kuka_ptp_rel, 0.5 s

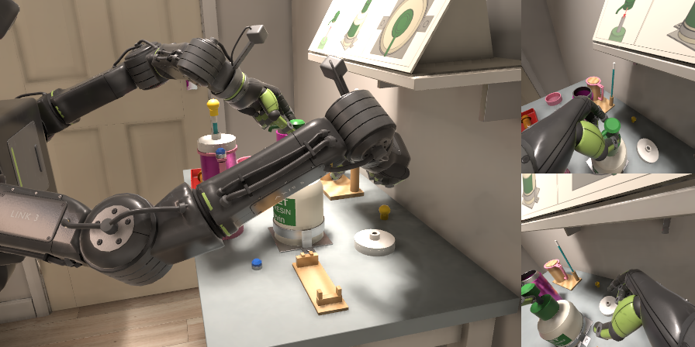R joints 82 33 -42 46 96 -77 12, 659 -223 197, -14 73 -67, 98 19 0, 41, tips 15 9 124, 15 86 125, 6 44 74, -10 40 66, -21 39 59. L joints 112 -3 -93 71 60 -98 144, 598 -62 228, 54 -28 -79, -47 -88 -1, 9, tips 19 -30 123, 15 -64 124, 7 -45 63, -10 -43 56, -22 -41 51. Torso joints 233. Base. Camera 382 -857 446, 17 92 -34, 98 -20 -5

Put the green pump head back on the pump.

R: PTP_REL {A1 -0.54, A2 0.35, A3 0.07, A4 0.88, A5 0.07, A6 0.28, A7 0.23}
R: GRIP(41.6)
L: PTP_REL {A1 0.57, A2 0.01, A3 0.52, A4 -0.14, A5 0.24, A6 -0.45, A7 -0.45}
L: GRIP(0.2)
SET_torso({t1 3.1})
